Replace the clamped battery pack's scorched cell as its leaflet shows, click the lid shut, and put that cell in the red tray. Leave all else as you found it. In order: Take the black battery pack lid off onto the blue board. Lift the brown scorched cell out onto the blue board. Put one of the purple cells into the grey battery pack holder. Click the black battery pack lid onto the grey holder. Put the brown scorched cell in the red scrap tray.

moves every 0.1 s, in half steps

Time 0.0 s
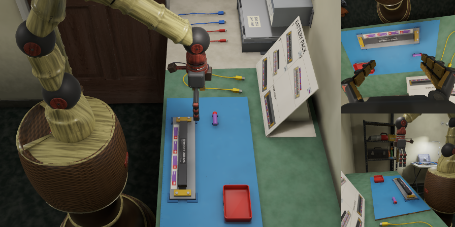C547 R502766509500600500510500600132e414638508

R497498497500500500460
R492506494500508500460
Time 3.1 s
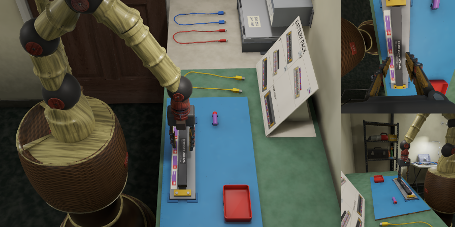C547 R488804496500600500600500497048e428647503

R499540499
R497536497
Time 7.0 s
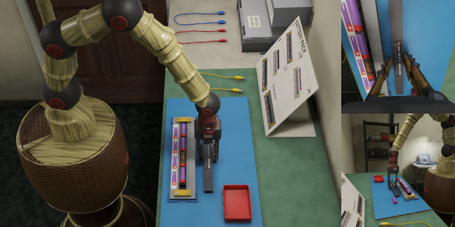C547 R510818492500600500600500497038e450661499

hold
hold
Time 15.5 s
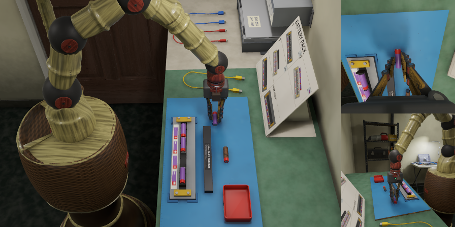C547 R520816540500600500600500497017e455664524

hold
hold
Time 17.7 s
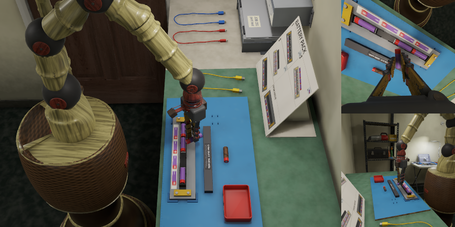C547 R498803503500600501445500584016e434650506

R471496453500414500500
R469496452500414500500
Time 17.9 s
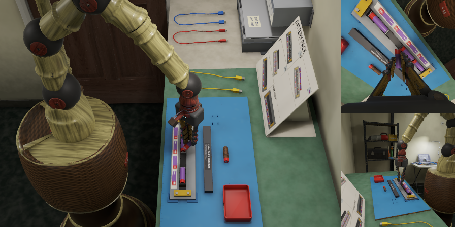C547 R495802498500600501421499561016e432649504

R468498450499416499500
R466502452499422499500
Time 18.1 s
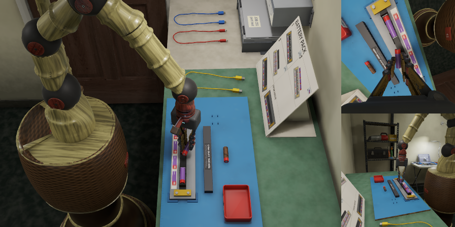C547 R491803493500600501406500534016e430648502

R471506456497434500500
R478510469499454501500
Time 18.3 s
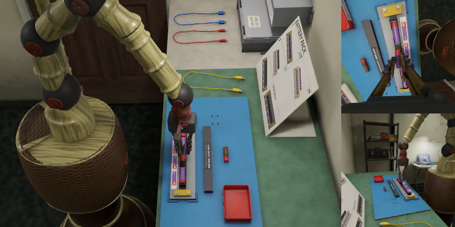C547 R488804488500600500401500513016e429648500

R487512482499472501500
R494506491500486500500
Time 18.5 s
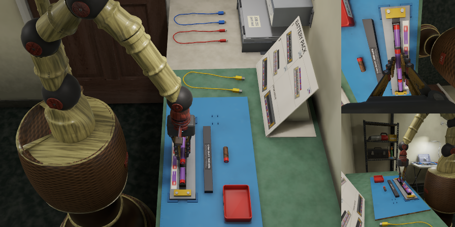C547 R487805487500600500400500504016e429649499

hold
R497496500
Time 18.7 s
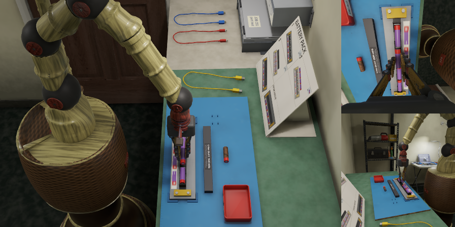C547 R487805487500600501400500503016e429649498

hold
R497500500
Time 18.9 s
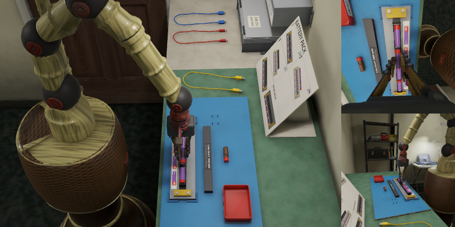C547 R487805487500600501400500503016e429649498

R497510500
R497518500
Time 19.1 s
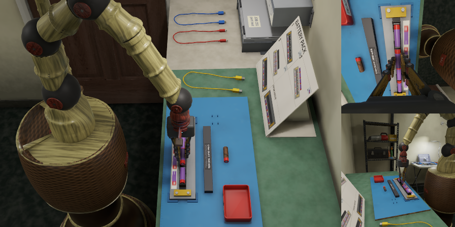C547 R487807487500600501400500503016e430650498

R497520500
R497516500
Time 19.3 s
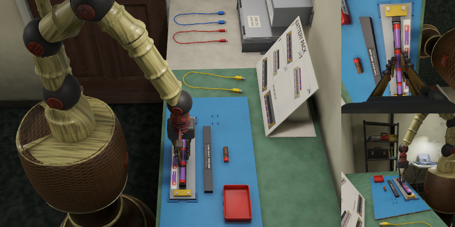C547 R487810487500600501400500503016e432651498

R497512500
R499510499499500499500
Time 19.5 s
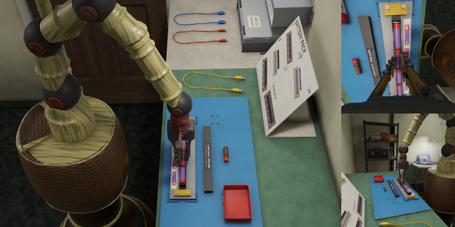C547 R487811487500600501400500503016e433652498

R499506499
hold
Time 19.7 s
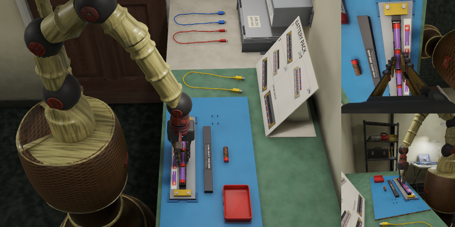C547 R487812487500600500400500503016e434652498

hold
R497498500500500500512
hold
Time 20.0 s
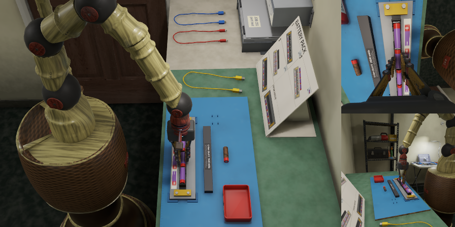C547 R487812487500600500400500503016e434652498

hold
hold
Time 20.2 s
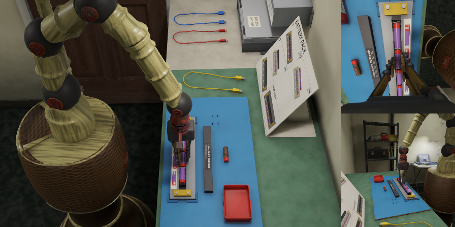C547 R487812487500600500400500503016e434652498

hold
R499496499
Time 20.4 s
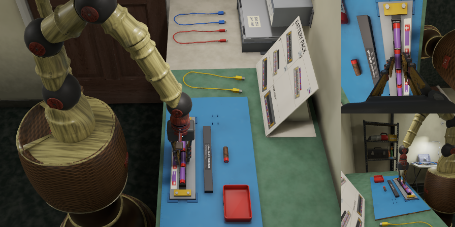C547 R487812487500600500400500503028e434652498

hold
hold
hold
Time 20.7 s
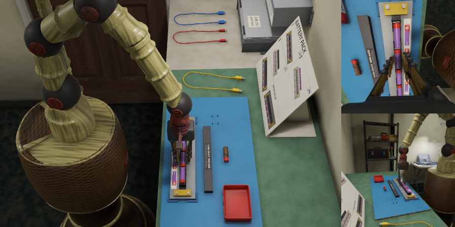C547 R487812487500600500400500503028e434652498

R499482499
R499468499500500500516
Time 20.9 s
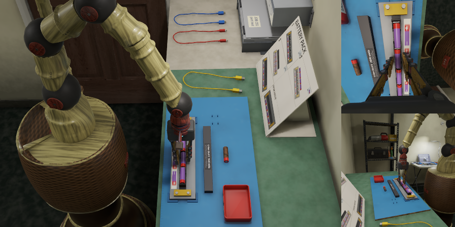C547 R487811487500600500400500503028e433652498

R503464500
R508470503
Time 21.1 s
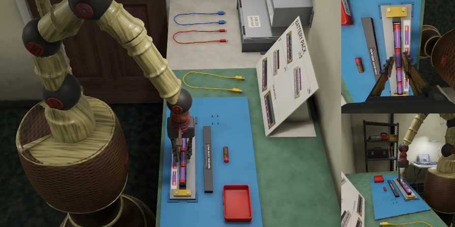C547 R488807487500600500400500503028e431650499

R530482507
R551492509
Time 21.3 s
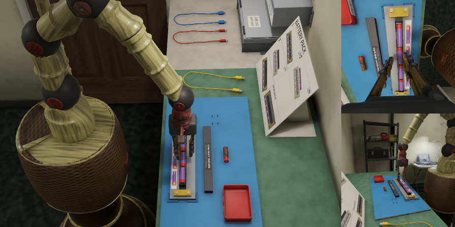C547 R490805488500600500400500503035e431649499

R565498512
R572498513
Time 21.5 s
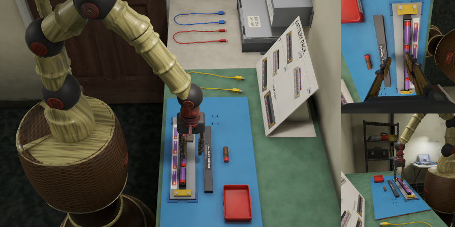C547 R496805489500600500400500503044e436651499

R562502512501500499500
R548506509
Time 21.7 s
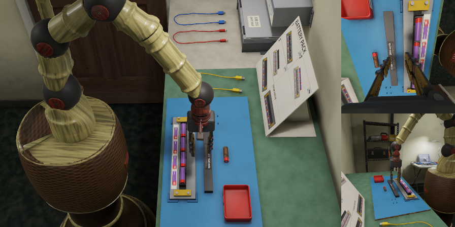C547 R506806491499600500400499503044e440653500

R528510506
R517510503
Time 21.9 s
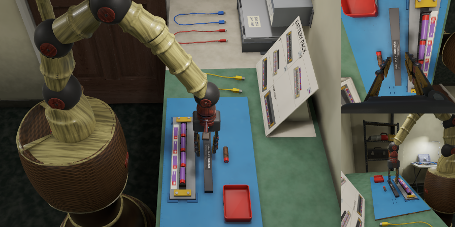C547 R509807492500600500400500504044e443655500

hold
hold
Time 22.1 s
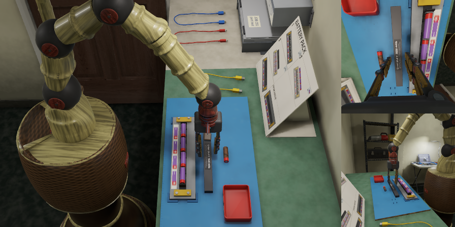C547 R510808492500600500400500504044e445656500

hold
hold
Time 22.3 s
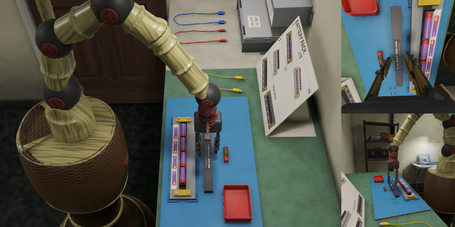C547 R510808492500600500400500503044e444656500

R499514499
R499530499
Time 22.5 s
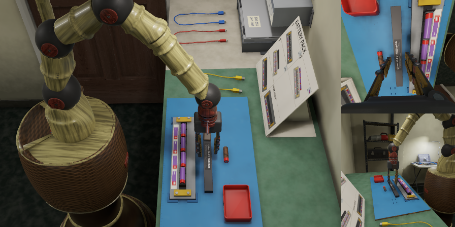C547 R510808492500600500400500503044e445657500

R499536499
R499530499
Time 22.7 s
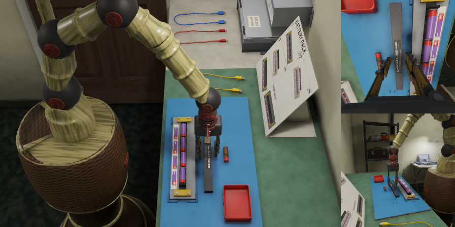C547 R510814492500600500400500503044e448659500

R496520499
R496514499500500500460
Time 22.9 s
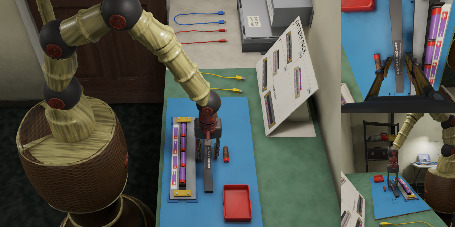C547 R510817492500600500400500503044e450661499

R499506499500500500460
R499502499500500500460
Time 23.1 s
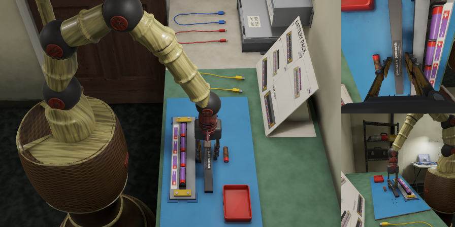C547 R510818492500600500400500504044e451661499

hold
R497498500500500500460
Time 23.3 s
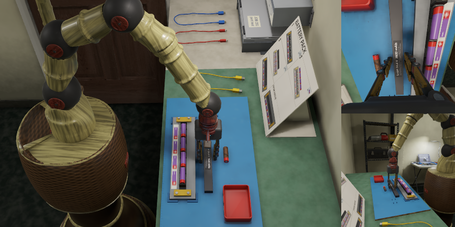C547 R510818492500600500400500503036e451662499

R499498499500500500464
hold
